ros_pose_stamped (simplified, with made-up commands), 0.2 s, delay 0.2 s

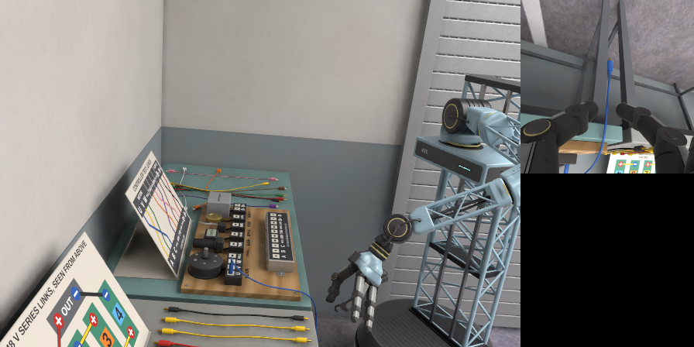R 748 317 801, 62 -3 -79, 5 100 0, 23, tips 0 -24 176, 30 125 157, 0 22 178, -30 125 157. Base. Camera 1521 1371 1612, -40 -86 -32, -92 39 8
pose: {position: {x: 0.7483, y: 0.3171, z: 0.8007}, orientation: {x: 0.026, y: 0.945, z: -0.006, w: 0.327}}
gripper: {position: 0.0229}
thumb: {thumb_x: 0.0000, thumb_y: -0.0242, thumb_z: 0.1756}
index: {index_x: 0.0303, index_y: 0.1247, index_z: 0.1570}
middle: {middle_x: 0.0000, middle_y: 0.0220, middle_z: 0.1780}
ring: {ring_x: -0.0303, ring_y: 0.1246, ring_z: 0.1571}
base: {forward: 0.0000, left: 0.0000, turn_left: 0.000}

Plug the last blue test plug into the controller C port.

pose: {position: {x: 0.7478, y: 0.3177, z: 0.7852}, orientation: {x: 0.021, y: 0.939, z: -0.005, w: 0.342}}
gripper: {position: 0.0228}
thumb: {thumb_x: 0.0000, thumb_y: -0.0244, thumb_z: 0.1755}
index: {index_x: 0.0303, index_y: 0.1247, index_z: 0.1577}
middle: {middle_x: 0.0000, middle_y: 0.0227, middle_z: 0.1779}
ring: {ring_x: -0.0303, ring_y: 0.1240, ring_z: 0.1572}
base: {forward: 0.0001, left: 0.0000, turn_left: 0.000}
